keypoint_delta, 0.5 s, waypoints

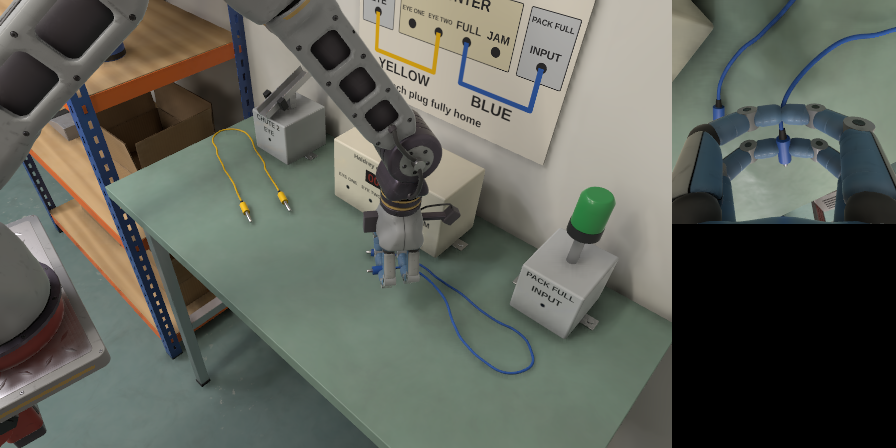R 88 645 579, 0 100 0, 10 0 -100, 0, tips 18 -8 130, 18 5 130, -18 11 129, -18 -12 129. Camera 693, -1 68 74, 100 1 0

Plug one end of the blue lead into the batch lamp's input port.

R533494479487500494511500506t500513490i500479483m500480487r500521487
